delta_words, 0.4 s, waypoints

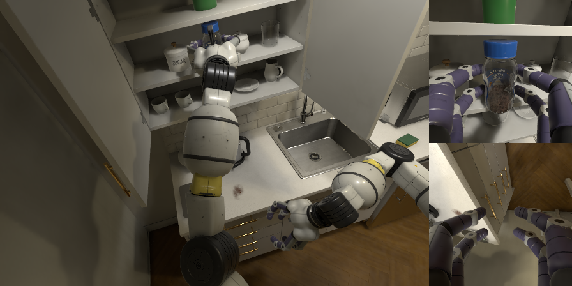R 137 966 449, -46 85 26, 1 30 -95, 66, tips 30 -46 234, 29 46 234, -29 46 234, -29 -46 234. L -53 326 908, -6 10 99, 100 0 6, 69, tips 29 46 234, 29 -49 234, -29 -49 234, -29 46 234. Camera 1981, -10 68 73, 99 15 0

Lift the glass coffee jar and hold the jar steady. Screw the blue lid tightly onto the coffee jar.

R right 0 tipaway 0 close 1t500500500i500500500m500500500r500500500 L left 11 up 1 away 42 tipaway 1 ccw 1 close 14t500473492i500538489m500539488r500465490
